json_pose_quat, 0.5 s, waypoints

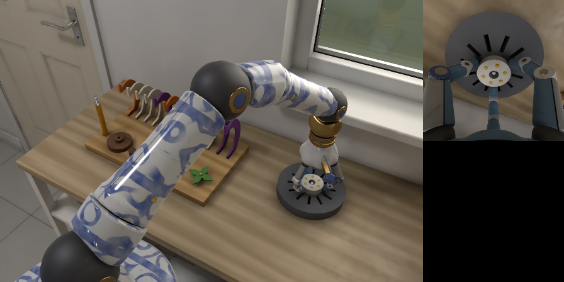R 613 -189 49, 1 -1 -100, -6 100 -1, 59, tips 0 -37 147, 33 19 147, -33 19 147. Base. Camera -86 -327 816, 62 39 -68, 52 -85 -2
{"arm": {"position": [0.613, -0.189, 0.049], "rotation": [0.006, -0.030, 1.000, -0.004], "gripper": 0.059, "thumb": [0.000, -0.037, 0.147], "index": [0.033, 0.019, 0.147], "middle": [-0.033, 0.019, 0.147]}, "base": [0.000, 0.000, 0.000]}

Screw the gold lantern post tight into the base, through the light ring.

{"arm": {"position": [0.612, -0.182, 0.126], "rotation": [0.006, -0.039, 0.999, -0.005], "gripper": 0.068, "thumb": [0.000, -0.043, 0.147], "index": [0.037, 0.021, 0.147], "middle": [-0.036, 0.021, 0.147]}}
